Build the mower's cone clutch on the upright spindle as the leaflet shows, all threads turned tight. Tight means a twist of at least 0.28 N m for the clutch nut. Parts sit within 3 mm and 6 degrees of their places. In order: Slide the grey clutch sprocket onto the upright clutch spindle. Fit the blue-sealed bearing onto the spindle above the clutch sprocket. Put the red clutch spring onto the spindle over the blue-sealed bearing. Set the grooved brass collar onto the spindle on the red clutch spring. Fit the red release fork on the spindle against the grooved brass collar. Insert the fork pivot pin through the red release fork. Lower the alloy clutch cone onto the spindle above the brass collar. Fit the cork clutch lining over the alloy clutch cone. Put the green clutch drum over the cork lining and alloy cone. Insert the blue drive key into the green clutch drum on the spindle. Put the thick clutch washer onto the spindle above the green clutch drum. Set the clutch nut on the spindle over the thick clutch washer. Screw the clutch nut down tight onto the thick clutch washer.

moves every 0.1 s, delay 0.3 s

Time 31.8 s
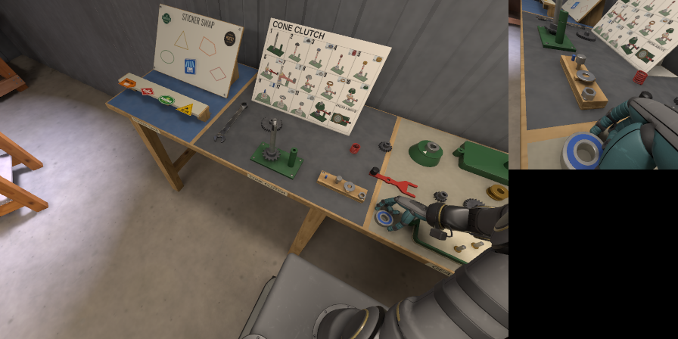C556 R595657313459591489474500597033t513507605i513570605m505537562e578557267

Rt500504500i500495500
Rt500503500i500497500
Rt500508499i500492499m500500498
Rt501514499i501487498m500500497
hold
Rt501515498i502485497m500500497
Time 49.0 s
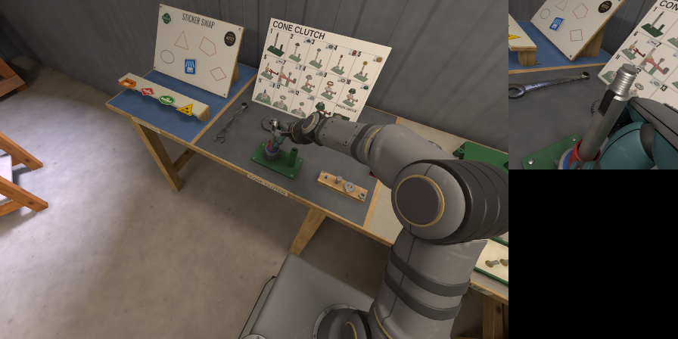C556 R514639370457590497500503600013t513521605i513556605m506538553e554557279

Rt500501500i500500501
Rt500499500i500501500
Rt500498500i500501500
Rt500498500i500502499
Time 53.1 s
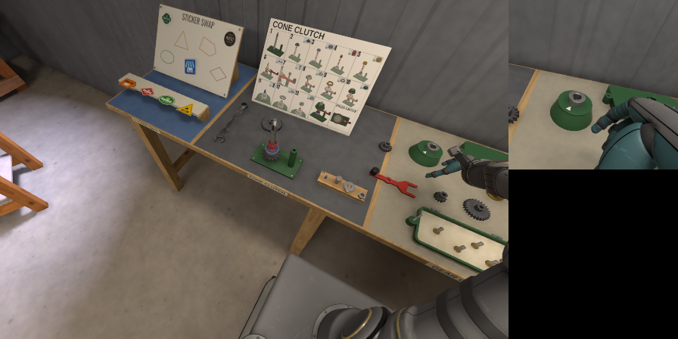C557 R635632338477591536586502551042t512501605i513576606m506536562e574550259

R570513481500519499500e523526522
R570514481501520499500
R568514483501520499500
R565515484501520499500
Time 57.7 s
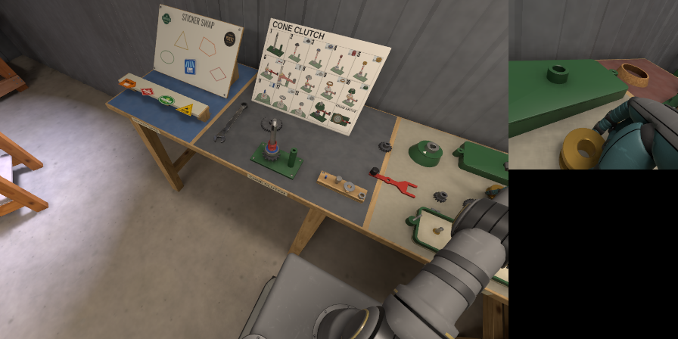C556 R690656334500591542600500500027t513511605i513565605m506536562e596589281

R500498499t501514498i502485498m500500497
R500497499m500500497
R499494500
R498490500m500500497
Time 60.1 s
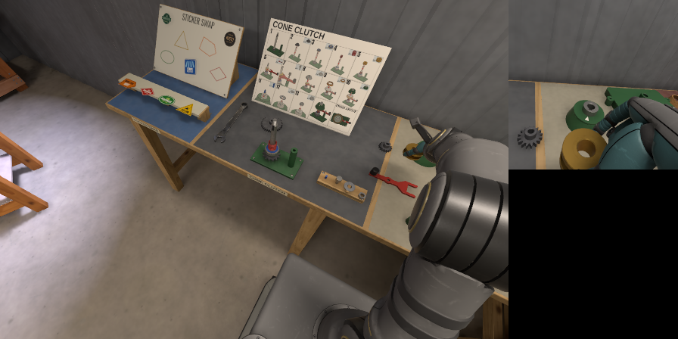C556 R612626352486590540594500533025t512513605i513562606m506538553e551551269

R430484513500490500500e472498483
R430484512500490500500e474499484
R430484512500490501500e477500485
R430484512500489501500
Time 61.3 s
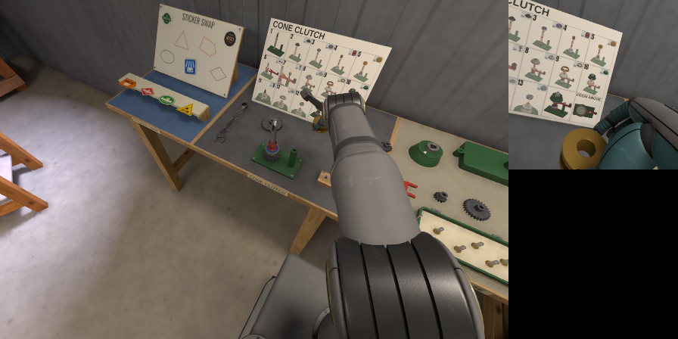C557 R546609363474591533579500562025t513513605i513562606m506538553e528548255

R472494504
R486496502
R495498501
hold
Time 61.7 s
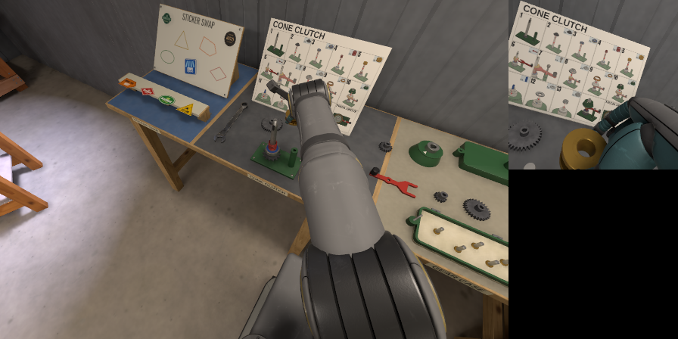C557 R528606366471591531573500569025t513513605i513562606m506538553e524550255

hold
hold
hold
hold
R502498500
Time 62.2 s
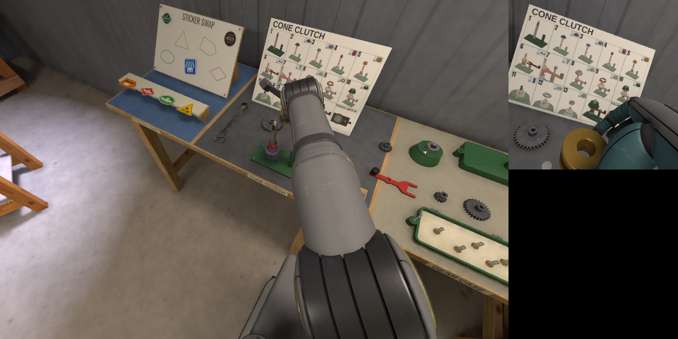C557 R526605367470591530572500570025t513513605i513562606m506538553e523550255

R503498500
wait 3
R491501501502499501500
R481503503503499502500
R476506504504499503500
R479508504504499503500
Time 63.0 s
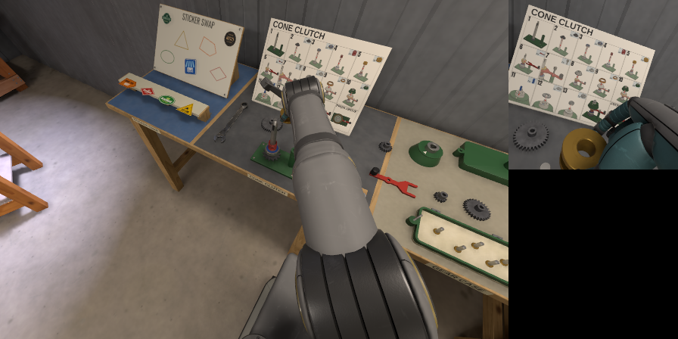C557 R526605367470591530572500570025t513513605i513562606m506538553e523550255

R486513503
R494517501
R499520500
R501524500
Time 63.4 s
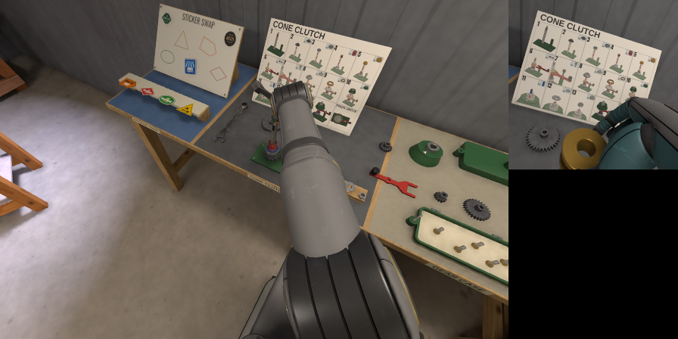C557 R519607368468589533571499570025t513513605i513562606m506538553e520552255

R501531500
R501539500
R501543500
R502542499
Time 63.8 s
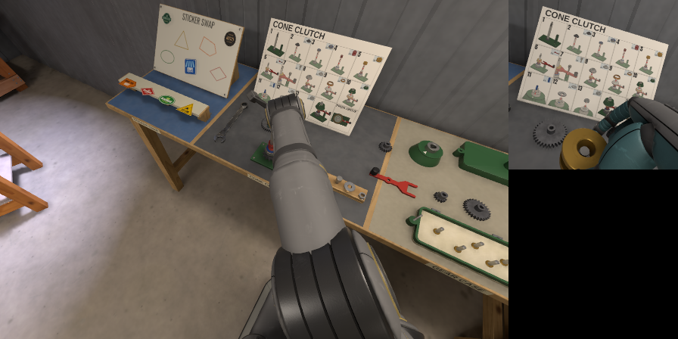C557 R517613369467588534571499571025t513513605i513562606m506538553e518553256

R502535499
R502526499
R501514500
R501506500
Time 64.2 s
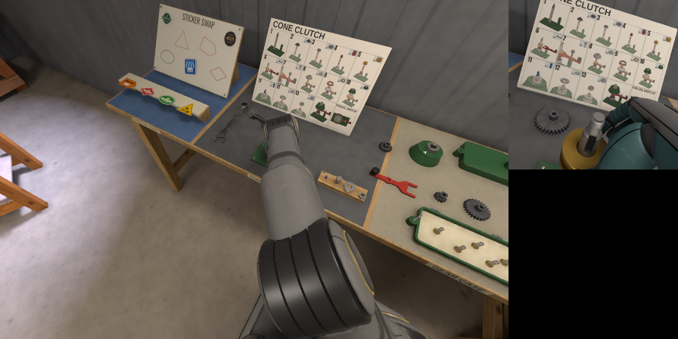C557 R517626369467588534571499571025t513513605i513562606m506538553e515556260

hold
hold
Rt501511499i501490498
Rt500504500i500497500
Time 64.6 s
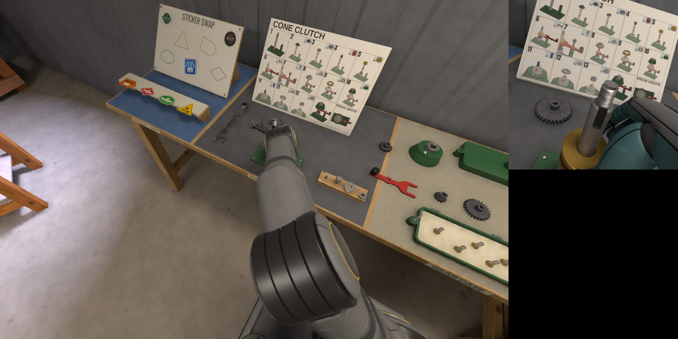C557 R517633369467588535571499571025t513513605i513562606m506538553e514558262

Rt500499500i500501500
Rt500499500i500501500
Rt500498500i500502500
Rt500498500i500502500
Rt500494500i500507500m500500501
Rt500493500i500510500m500499505
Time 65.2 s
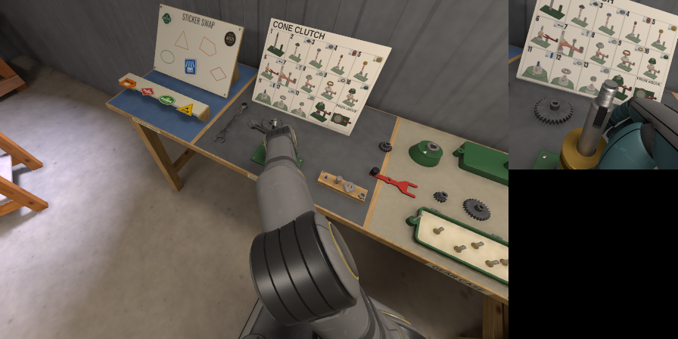C557 R517633369467588535571499571027t513511605i513564606m506538553e514558262

Rm500500505
Rt500499500i500504500m500500505
Ri500500499m500500505
Ri500499500
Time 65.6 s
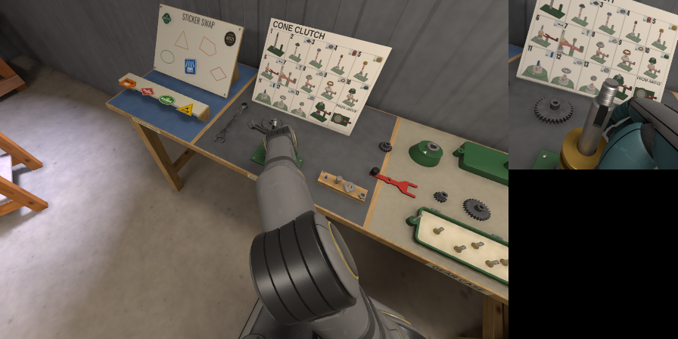C557 R517633369467588534571499571035t513506605i513570606m506537554e514558262

R501499500t499501500m500499503
R502495499
R503491498500501500500
R505490498499503499500
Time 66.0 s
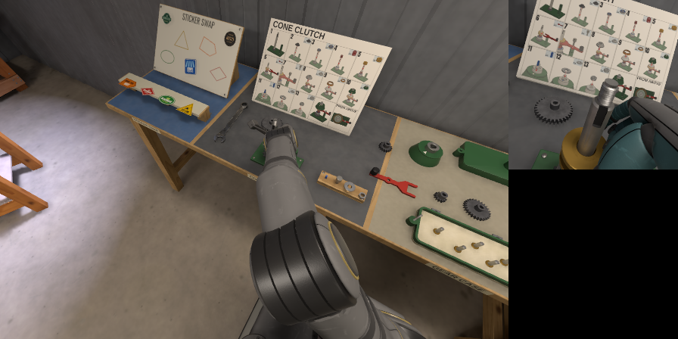C557 R517633369467588534571499571037t513505605i513574605m506537561e514558262

R506491497498507498500
R513492496496511497500
R520493495495515497500
R527495494495516497500
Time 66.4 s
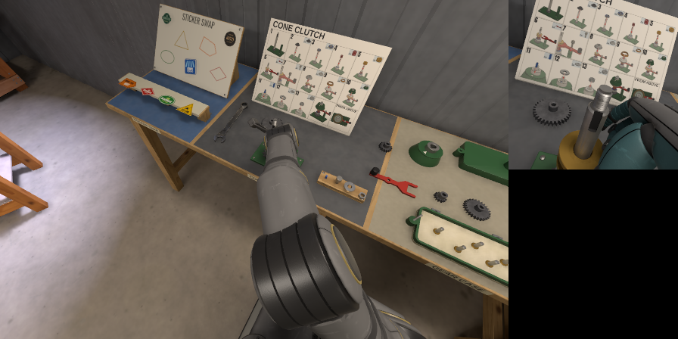C557 R518631368468588535572499570037t513505605i513574606m506536562e514558261

R529497493495516497500
R526498494496513497500
R520499495497510498500
R512500497
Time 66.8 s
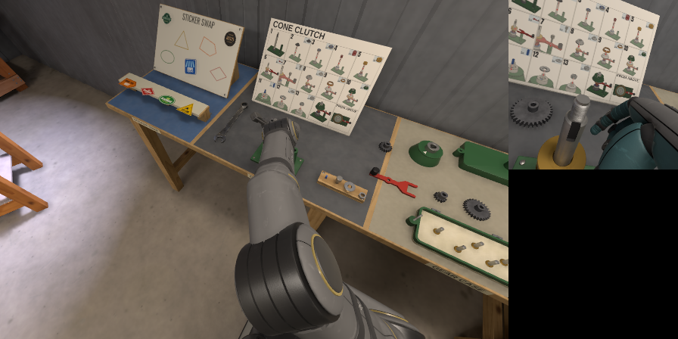C557 R523629367475591534581500559037t512505605i513574606m506536562e510561260

R507500499
hold
hold
hold
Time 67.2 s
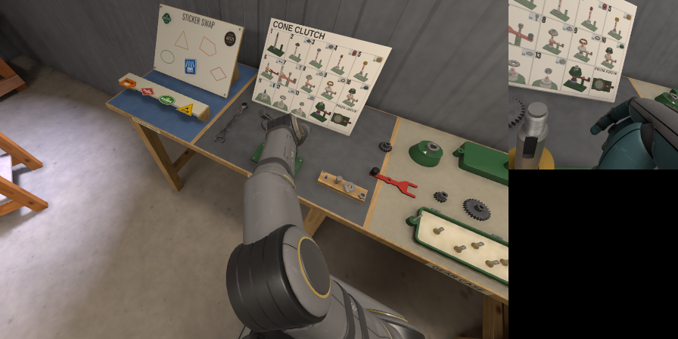C557 R530629365482592534587500549037t512505605i513574606m506536562e508562260

hold
Rt500499500i500502500m499500504
Rt500494500i502507500m499504519
Rt500488500i503512500m498523537
Rt500486499i504513499m498544539
Rt500489498i503509498m499546525
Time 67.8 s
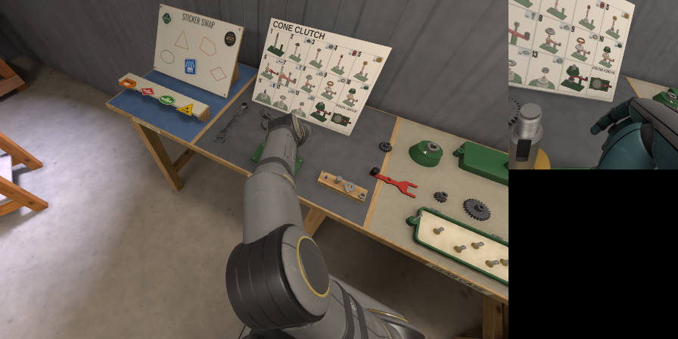C557 R531629365482593533588500548037t512505605i513574606m505536563e508563260

Rm500535508
Rm501518500
hold
hold
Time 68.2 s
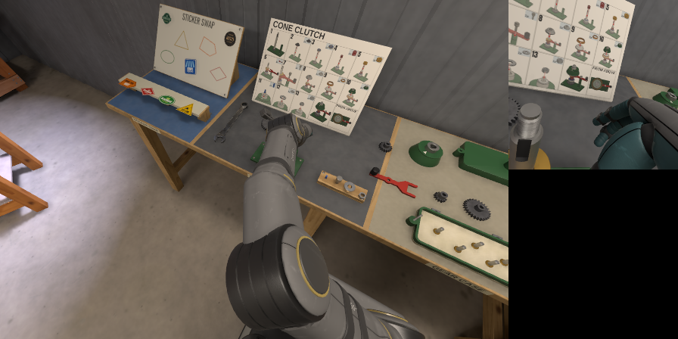C557 R531629365482593533588500548069t512493604i516587605m503563603e508563260

Rm500501500
R503500499500501499500t500507501i500499500m500497500
R510500498498504499500t500513501i500493500m500491500
R520501495497508498500t500516501i501491500m500488500
R533503493495514498500t500513500m500488500
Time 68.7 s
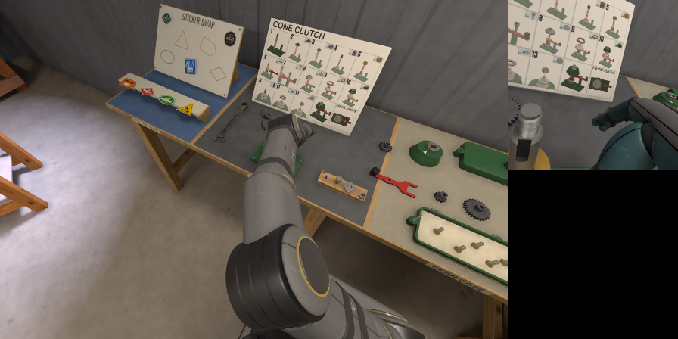C557 R531629365482593533588500548080t512489603i517586605m504589605e508563260

R543505490493519498500t500512500i500492499m500488500
R549506489492522498500t500507500i500490500m500488500
R551507488492523498500t500508500i500489500m500489500
R551507487492523498500i500499500m499500500
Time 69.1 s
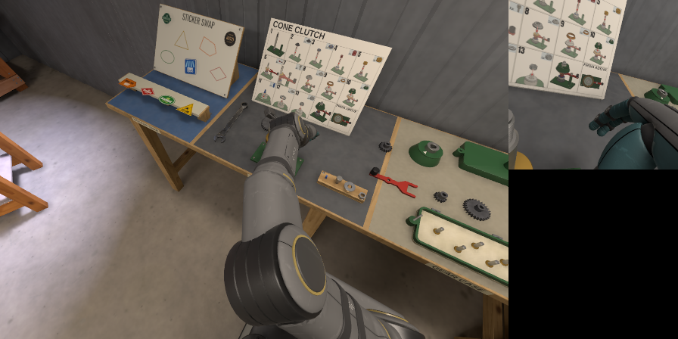C557 R536629364486594532591499541060t512504604i518576606m504578605e507564261

R552508487491523499500t501510499i500499499m500500499
R552508487491523499500t500502500i500497500m500497500
R552508487491524500500t500502500i500495500m500496500
R552508487491524501500t500497500i500498500m500499500
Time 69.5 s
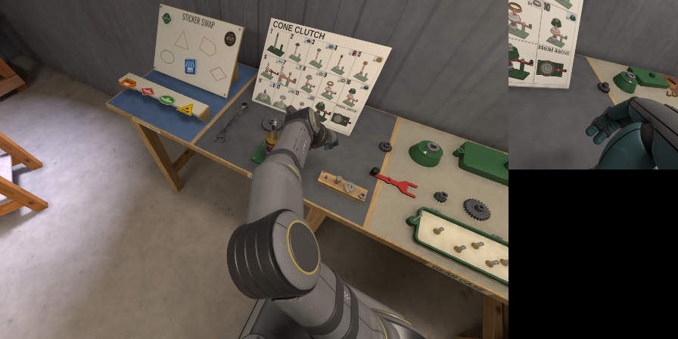C557 R552632360496596526598500517040t512513604i518566606m504566605e508567267

R552508488491524501500t500501500i500499500m500499500
R553508488491523502500t500498500m500499500
R553509489492523502500
R552509490492522503500
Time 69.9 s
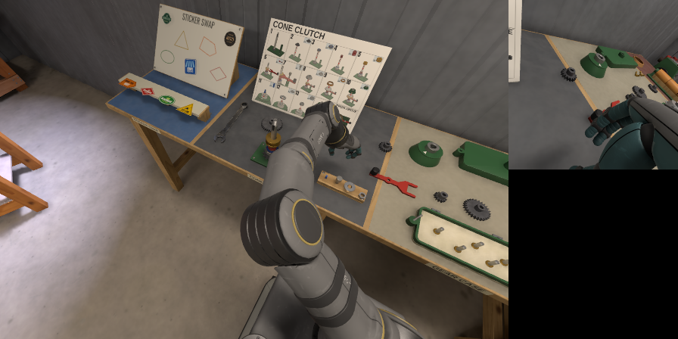C557 R569634355501599516600500491035t513517604i518564605m504565605e512571277

R548509491493520503500
R539508492494517503500
R529506494496512502500
R518503496498507501500
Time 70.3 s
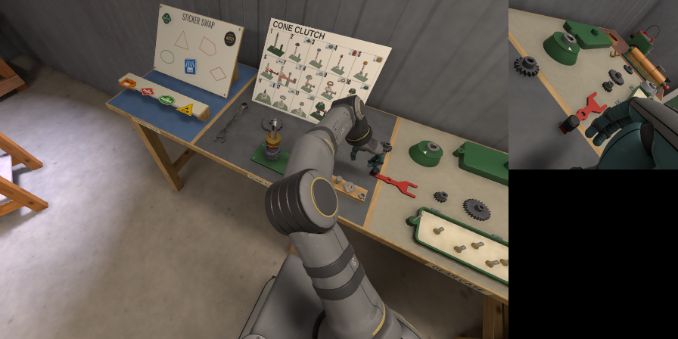C557 R586637351502600506594500465036t513515604i518564605m504564605e521576288

hold
hold
hold
hold
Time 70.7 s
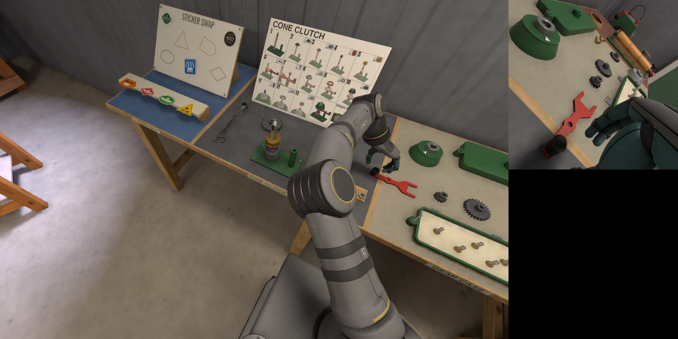C556 R594641350500600500587500451036t513515604i518564605m504564605e527582295

R506508503500501500500
R510516506e507515509
R512523507
R510525507
R507523504
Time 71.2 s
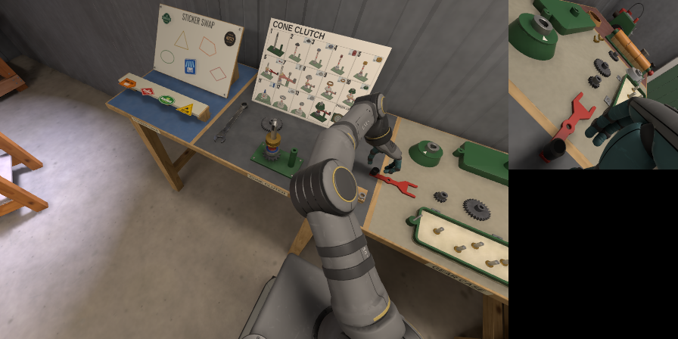C556 R595642350500600500587500450036t513515604i518564605m504564605e528582296

R504520503
R503513501
hold
R501502500
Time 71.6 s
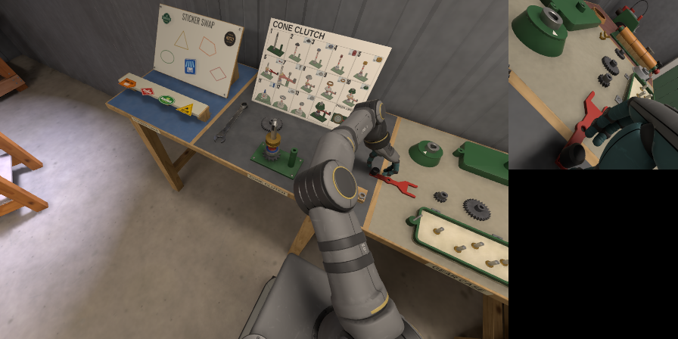C556 R598650352500600500586500450036t513515604i518564605m504564605e531588299

hold
hold
hold
hold
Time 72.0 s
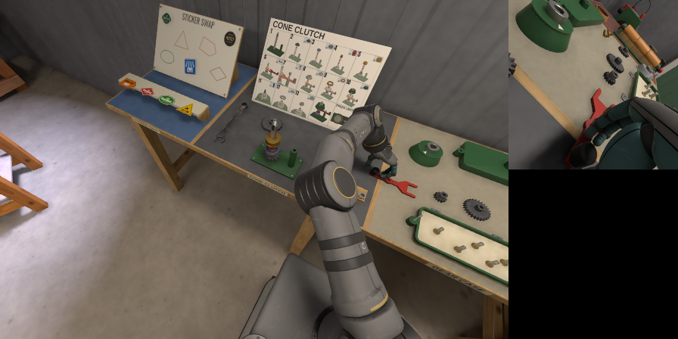C556 R599653353500600500586500450036t513515604i518564605m504564605e532590300

hold
hold
R500499499
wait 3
Rt500502500i500497500m500497500
Rt500505500i500495500m500495500
Ri500495500m500495500
Ri500495500m500495500
Rt500504500i500495500m500495500
Ri500495500m500495500
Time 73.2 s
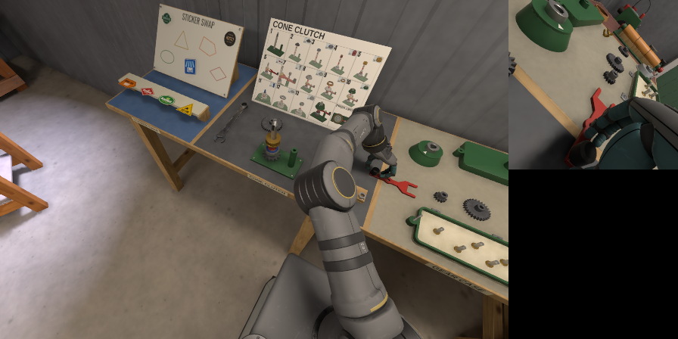C556 R598653353500600500586500450033t513516604i518562605m504562605e531590300

Rt500503500i500495500m500495500
Rt500504500i500494500m500495500
Rt500504500i500499500m500495500
Rt500499500m500495500
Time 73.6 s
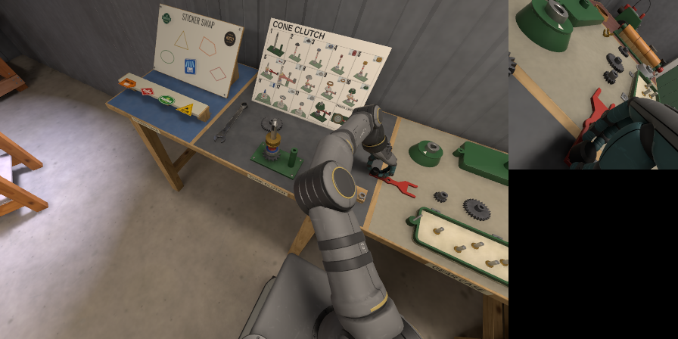C556 R598653353500600500586500450022t513521604i518556605m504556605e531590300

Rt500503499i500496499m500499499
Rt501511497i499490497m500497498
R501499500t501514496
R501493500498500498500t501515496i499490497m500496498
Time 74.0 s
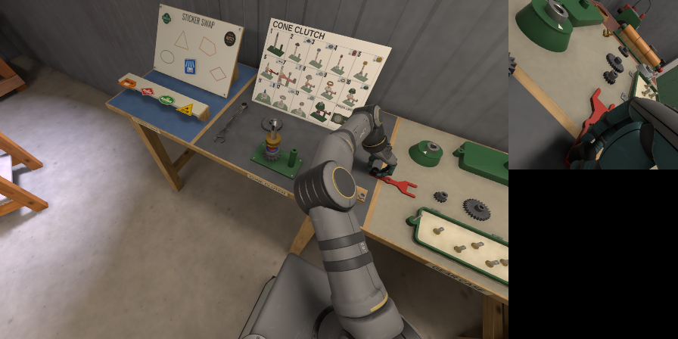C556 R598653353500600500586500450018t513522605i518554606m504551606e531590300

R500486500497500495500t501516496
R500482500497498494500i500489496
R499483500497494494500m500495498
R498485499498488496500i500488496
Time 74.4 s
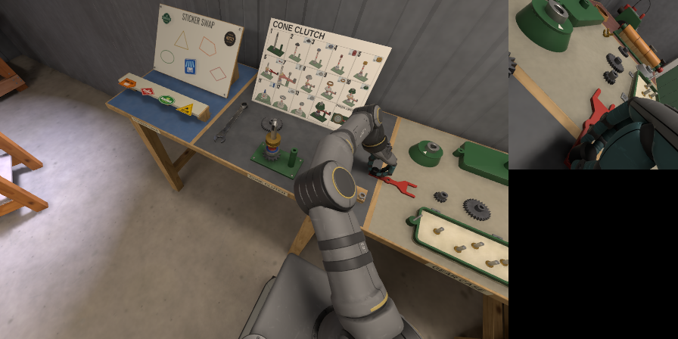C556 R598652353500600500586499450015t513523604i517552605m503551605e531590300

R497486499499482498500t502517494i499487495m501494497
R494487499500478499500t503519493i499485494m501493497
R492488499500476500500t503520493
R489489499500475500500
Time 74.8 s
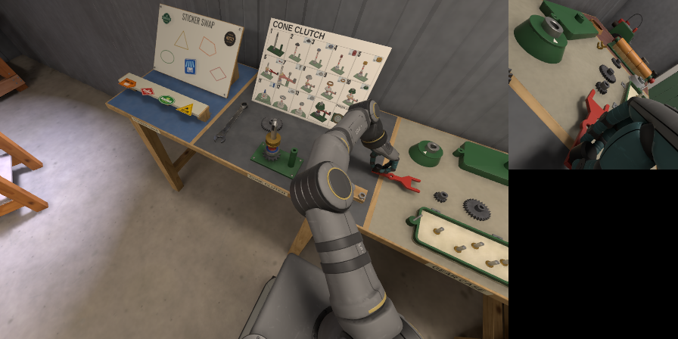C556 R598647353507600497589492455015t512524604i518552606m503551605e529589299

R488489499500474500500
R486489498500474500500
R485489498500474499500
R484489498500474499500
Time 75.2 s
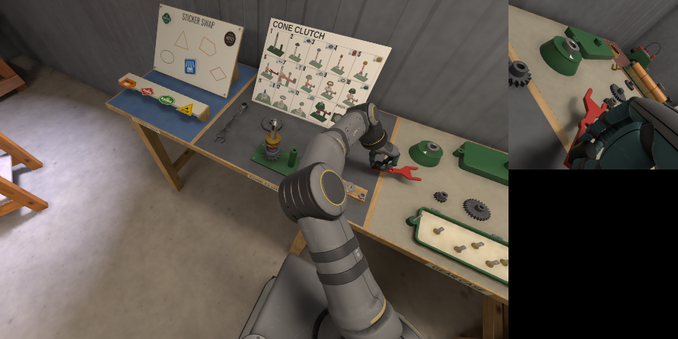C556 R596643353508600499597492479014t512525604i519552606m504551605e523581293

R484490499500474500500
R485490499500474500500
R485491499500475500500
R486491499500475500500
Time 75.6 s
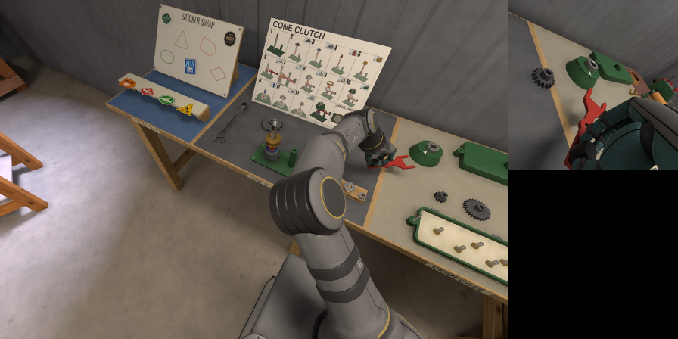C556 R591640352508600501599492508014t512525604i519552606m504551605e518573285

R486491499500474500500
R488491499500474500500
R488492499500474500500
R488492499500474500500
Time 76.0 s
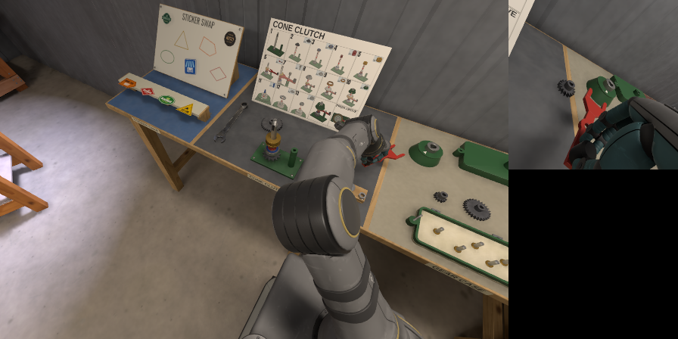C556 R586637352508600503593492536014t512525604i519552606m504551605e519565277

R488492499500474500500
R489492500501474500500t504519493i497484494
R489493500501475501500
R489493499500475501500
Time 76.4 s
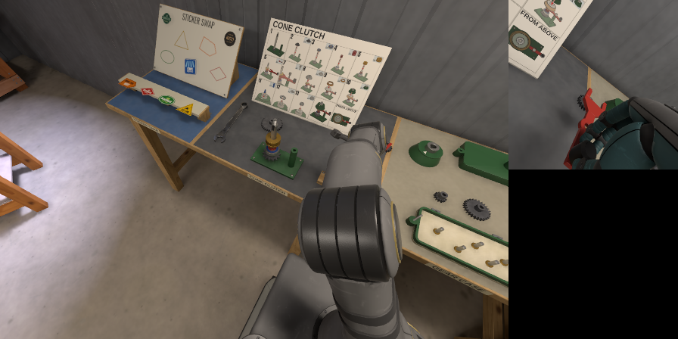C557 R584633351507600505579492561014t512525604i519552606m504551605e527554269

R489493499500474500500
R489493499500474500500
R488493499501474500500
R488492498501474500500
